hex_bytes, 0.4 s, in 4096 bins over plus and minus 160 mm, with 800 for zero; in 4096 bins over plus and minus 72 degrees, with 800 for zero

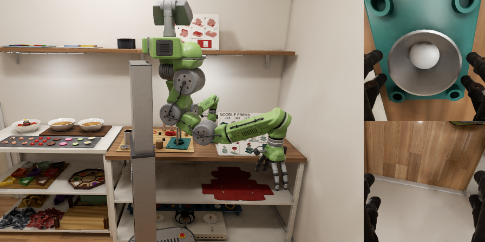R 375 535 929, 0 100 0, -23 0 97, 126, tips 18 -74 147, 18 74 147, -18 74 147, -18 -74 147. L 237 671 1869, -2 100 1, 4 -1 100, 110, tips 19 63 146, 18 -63 147, -18 -63 147, -18 63 146. Base. Camera 1522, 0 30 95, 100 -1 0

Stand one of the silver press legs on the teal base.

8008008008008008000008008008008008008008008008008008008007FF7FE74F8098028001FE800800800800800800800800800800800800800800800
